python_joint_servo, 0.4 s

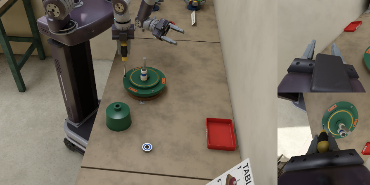R joints -21 5 32 118 -1 26 75, 328 -90 221, 0 0 -100, 80 60 0, 30. L joints -4 29 67 103 0 -104 -40, 463 164 214, 100 -6 -7, -9 -76 -64, 56. Torso joints 786. Base. Camera 1015 -925 944, -44 60 -67, 81 58 -1
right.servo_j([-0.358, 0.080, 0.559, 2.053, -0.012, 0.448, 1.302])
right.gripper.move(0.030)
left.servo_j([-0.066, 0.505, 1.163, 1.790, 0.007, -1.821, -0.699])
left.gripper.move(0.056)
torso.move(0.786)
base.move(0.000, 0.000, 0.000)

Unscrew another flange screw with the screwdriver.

right.servo_j([-0.359, 0.093, 0.567, 2.040, -0.023, 0.448, 1.936])
right.gripper.move(0.020)
